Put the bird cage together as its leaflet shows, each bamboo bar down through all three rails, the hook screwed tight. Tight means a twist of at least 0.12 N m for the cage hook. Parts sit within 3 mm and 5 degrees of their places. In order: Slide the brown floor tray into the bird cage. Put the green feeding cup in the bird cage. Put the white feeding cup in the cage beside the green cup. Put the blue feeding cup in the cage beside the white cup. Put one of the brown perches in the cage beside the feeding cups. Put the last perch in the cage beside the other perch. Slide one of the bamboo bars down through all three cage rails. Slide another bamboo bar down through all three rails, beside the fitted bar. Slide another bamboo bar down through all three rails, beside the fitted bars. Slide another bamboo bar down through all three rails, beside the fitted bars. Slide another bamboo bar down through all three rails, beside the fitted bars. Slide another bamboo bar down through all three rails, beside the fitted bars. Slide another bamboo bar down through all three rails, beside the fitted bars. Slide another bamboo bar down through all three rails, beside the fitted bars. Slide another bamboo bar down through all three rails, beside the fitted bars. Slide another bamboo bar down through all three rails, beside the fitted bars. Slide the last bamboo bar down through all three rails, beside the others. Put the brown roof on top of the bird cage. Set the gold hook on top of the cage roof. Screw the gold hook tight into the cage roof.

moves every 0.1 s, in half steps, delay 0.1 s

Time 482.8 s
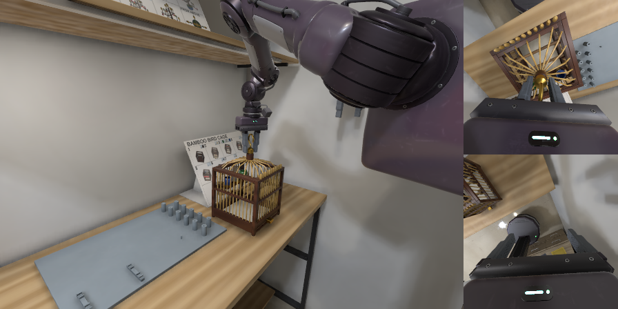C516 R616517477500600500587500550110e674431428 L520551456500600500408501461046e508453385

hold
hold
L499498496500476500500
L499498496500434500500
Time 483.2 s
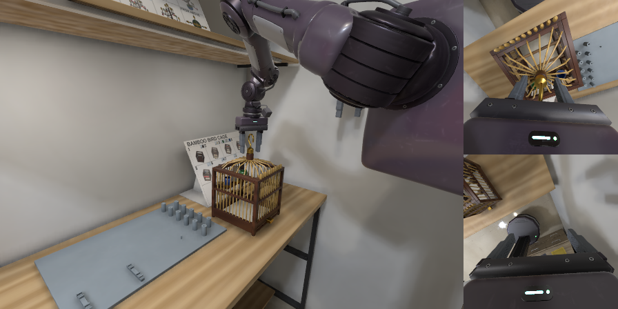C516 R616517477500600500587500550110e675431428 L520551456500600500411501454054e507454385

L499498496500406500500
L497498497499400498500
L497500497499398498500
L500500497500398500500
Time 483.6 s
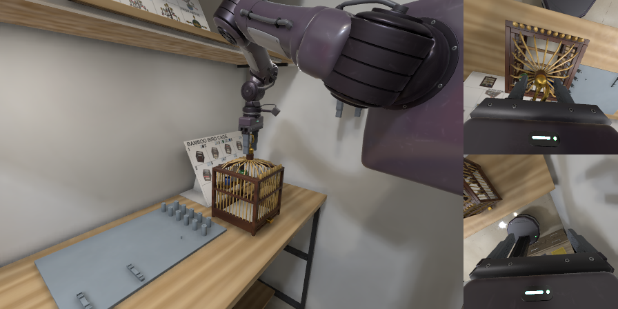C516 R616517477500600500587500550110e675431428 L520551457501600500466501406054e504460385

L502498496500398500500e497520505
L499498496500398500500e501510504
L499498496499398498500e507500505
L499498496499398498500
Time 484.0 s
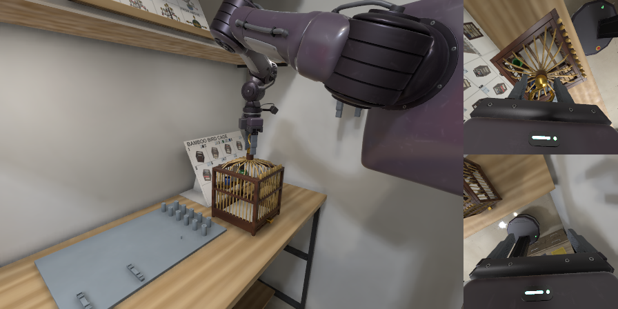C516 R616517477500600500587500550110e675432428 L520551456501600501543500410054e502462385

L500498497500398500500e505504506
L499500496500398500500e507498505
L500498497499398498500e507502505
L499500496499398498500e505502503
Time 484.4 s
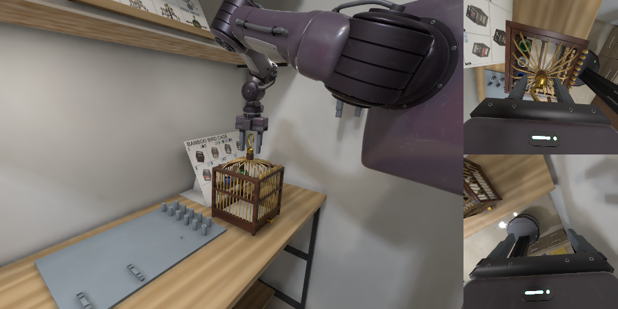C516 R616517477500600500587500550110e675432428 L520551457500600500594500467054e502462385

L499500496500398500500e504504505
L499498496500398500500e504504505
L499498496499422498500
L500498497502464499500
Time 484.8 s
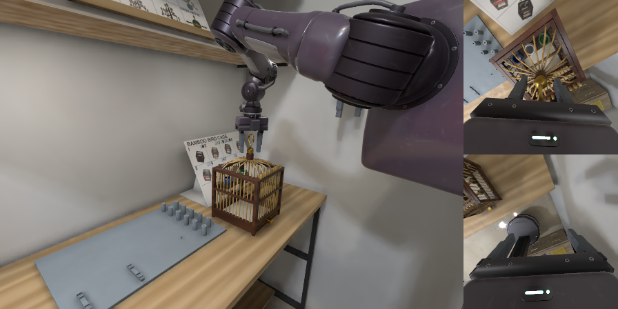C516 R616517477500600500587500550110e675432428 L520551456500600500593500536054e502463386

hold
L499500496500500500500
L499498496500500500467
Le507498505
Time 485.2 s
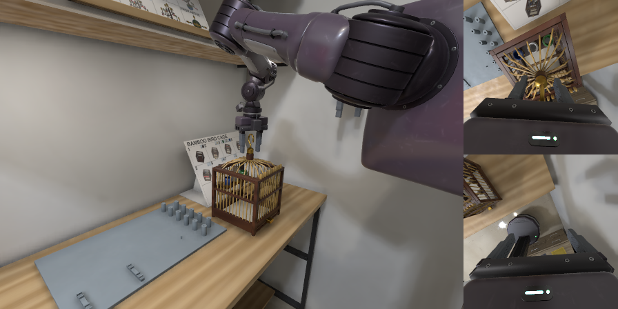C516 R616517477500600500587500550110e675432428 L520551456500600501592499540054e502463385

hold
hold
hold
hold
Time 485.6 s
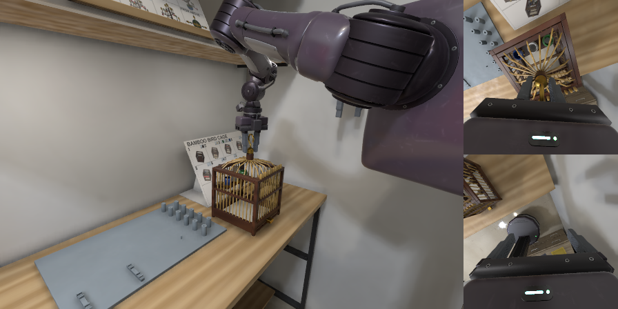C516 R616517477500600500587500550110e675432428 L520551457500600501592499540025e502462385

hold
hold
L499500496500524500496
L499500496500566500500
L499500496500594500500e518478503
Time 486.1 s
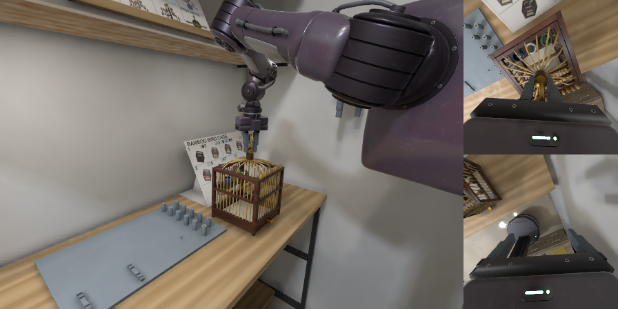C516 R616517477500600500587500550110e675432428 L520551456501600501599499517025e503461385

L499500496501600502500
L499500496501602502500
L499500496501602502500
L499500496501602502500
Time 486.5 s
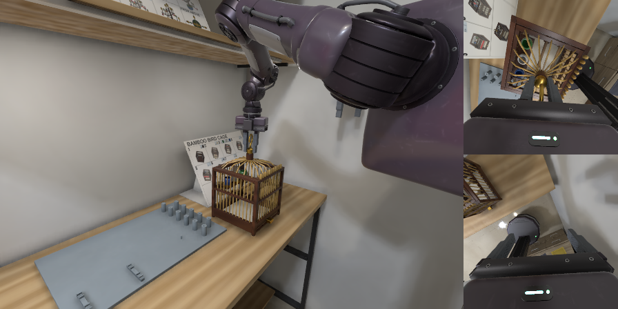C516 R617517477500600500587500550110e674432428 L520551456501600501582500443024e506456385

L497500497501602502500e509496505
L497500497501602502500e505502506
L497500497501602502500e504504505
L497500497501602502500e501508504
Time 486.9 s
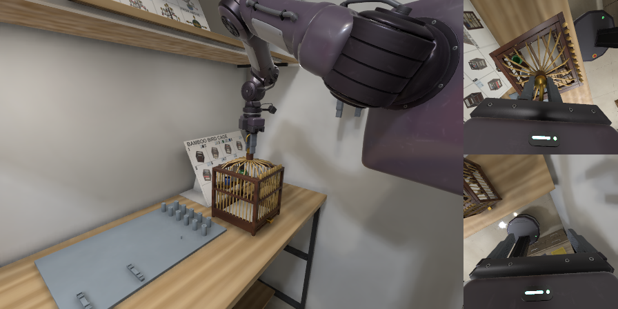C516 R617517477500600500587500550110e674431428 L520551456501600500517500402024e507455385

L497500497503602500500
L499500498503602500500e505500503
L499500498501602502500e502510506
L499500498501602502500e501508504
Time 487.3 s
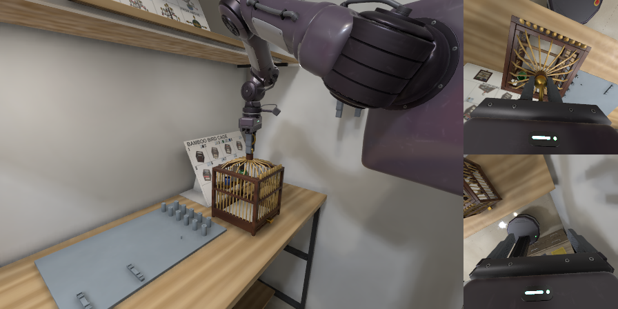C516 R616517476500600500587500550110e674432428 L520551456501600500443500418024e507455385

L500500497503602500500e503502503
L500500497503578500500
L500500497500536500500e501508504
L500500497500510500500
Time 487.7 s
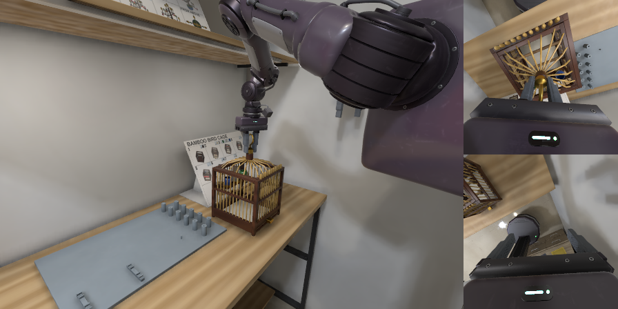C516 R616517477500600500587500550110e674432428 L520551456500600500408500460024e507455385

hold
hold
L499500496500498500530
hold
hold
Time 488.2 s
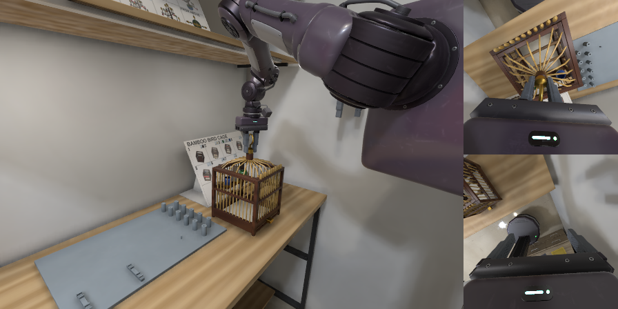C516 R616517477500600500587500550110e675432428 L520551456500600500408500460024e507455385

hold
hold
hold
L500498497502478499500
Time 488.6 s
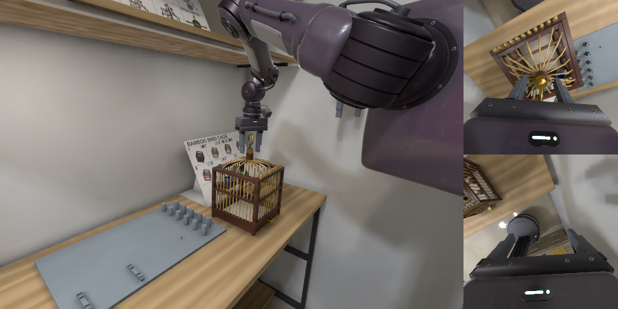C516 R616517477500600500587500550110e675432428 L520552456500600500408500460054e507455385

L500498497502436499500
L499498496499406498500
L497498497499398498500
L499500498500398500500e495522507
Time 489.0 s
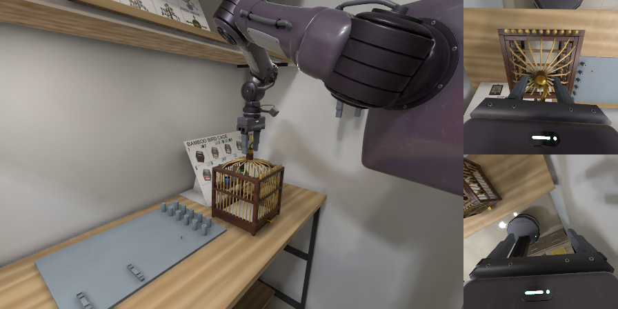C516 R616517477500600500587500550110e675432428 L520551457501600501448501414054e503460385

L499500496500398500500
L501498494499398498500e502510506
L501500494499398498500e508502507
L500498497500398500500e506506508
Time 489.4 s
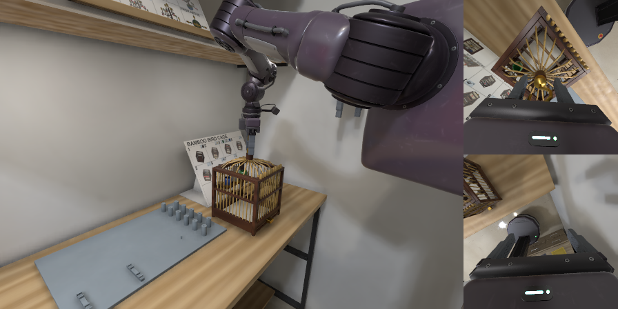C516 R616517477500600500587500550110e675432428 L520552456501600501524500403054e502462385

L500498497500398500500e505504506
L499498496499398498500e505504506
L499498496499398498500e507502505
L499500496499398498500e507502505
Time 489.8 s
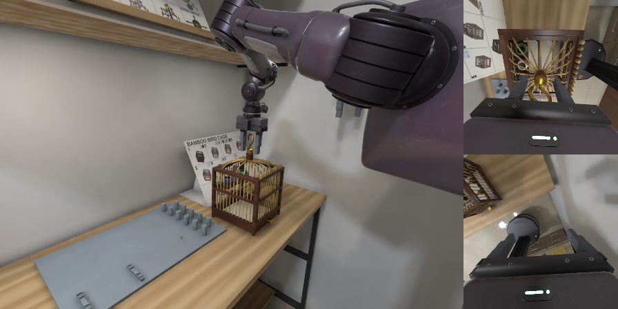C516 R616517477500600500587500550110e675432428 L520551456501600500586500449054e503462385

L500498497500400500500e504504505
L500498497500398500500e504502505
L499500496499398498500e503506503
L499500496499422498500
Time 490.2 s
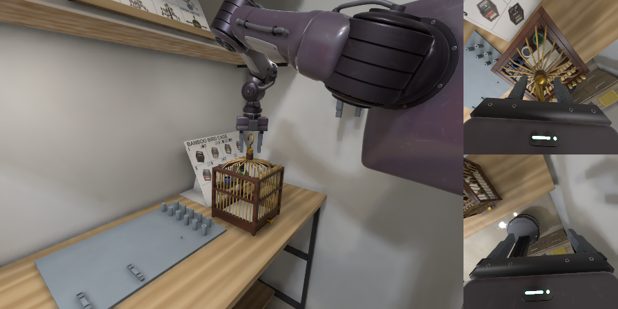C516 R616517477500600500587500550110e675432428 L520551456500600500597499524054e503462386

L499498496500462500500
hold
hold
L499500496500502500467
hold
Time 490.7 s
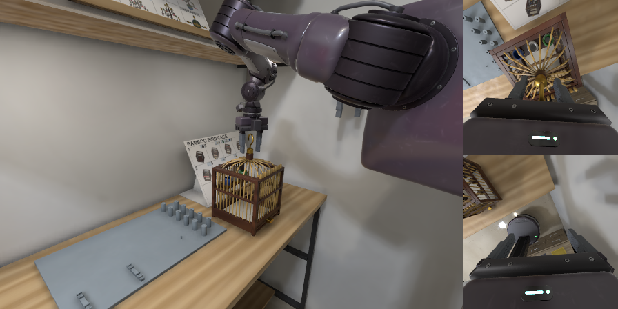C516 R616517477500600500587500550110e675432428 L520551456500600500592500540054e502463386

hold
hold
hold
L500498497
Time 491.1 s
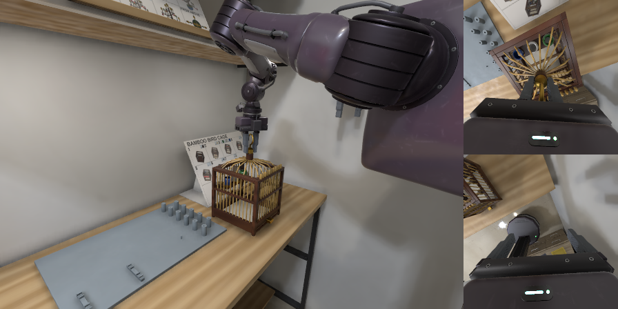C516 R616517477500600500587500550110e675432428 L520552456500600500592500540025e502463386

L500498497502522499500
L500498497502564499500
L499498496501594502496e515478503
L499498496501602502500
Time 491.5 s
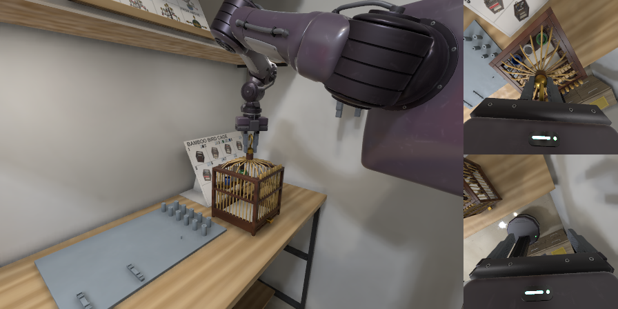C516 R616517477500600500587500550110e675432428 L520552457501600500600499498025e503461385

L499498496501602502500
L500498497501602502500e520476502
L500498497501602502500
L500498497501602502500e511492504
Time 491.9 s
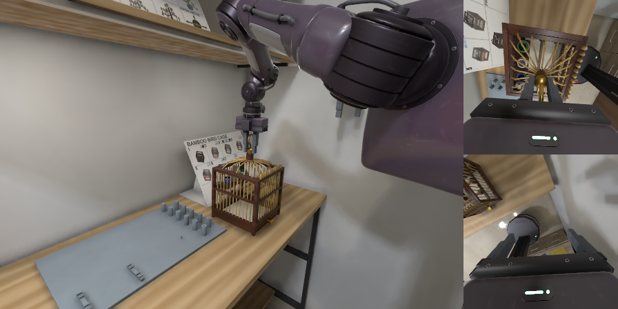C516 R616517477500600500587500550110e675432428 L520552456500600500569500428024e507455385

L499498496501602502500e501506504
L497500497502602499500
L497500497502602499500e505500503
L499498496501602502500e503506503
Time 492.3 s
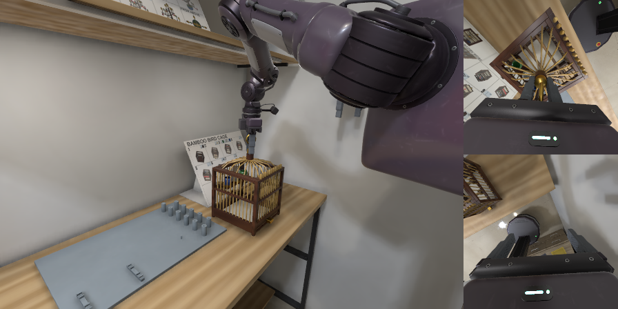C516 R616517477500600500587500550110e675432428 L520552457501600500498500400024e507454385

L499498496501602502500e501510504
L500498497503602500500e501506504
L500498497503602500500e504500505
L500498497503602500500e504502505
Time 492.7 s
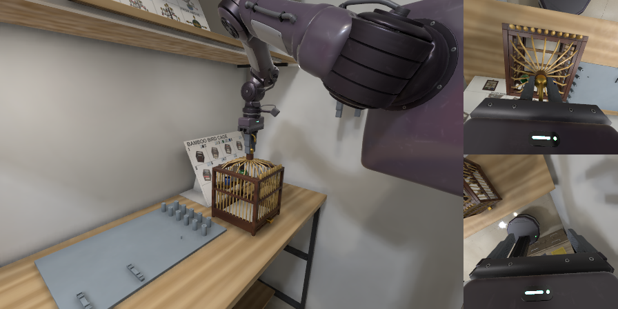C516 R616517477500600500587500550110e675431428 L520552456501600500428500431024e507455385

L500500497503578500500
L499500496500536500500
L499498496500510500500
hold
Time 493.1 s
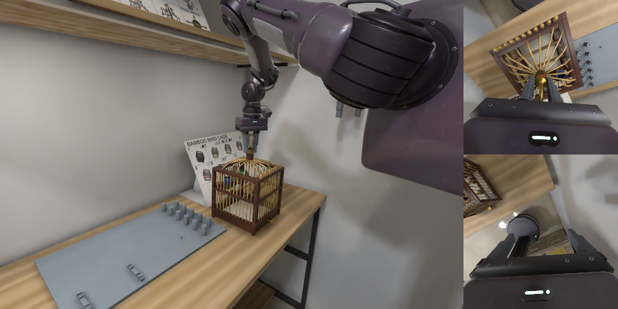C516 R616517477500600500587500550110e675432428 L520552456500600500408500461024e507454385

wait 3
L498498494
hold
hold
L498498494500498500530
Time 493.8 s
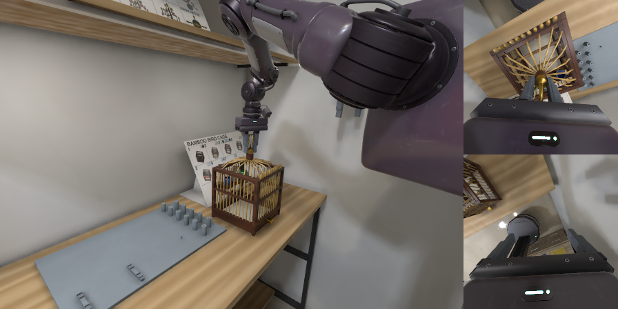C516 R617517477500600500587500550110e675432428 L520552456501600500408501461024e507454385

hold
L498500494500500500500
hold
hold
hold
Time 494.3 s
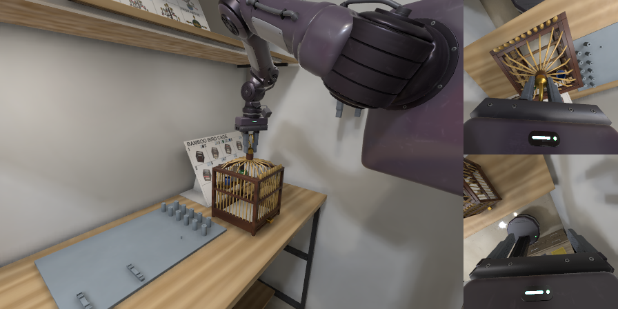C516 R617517477500600500587500550110e675432428 L520552456501600501408501461024e507454385

hold
hold
hold
L500498497
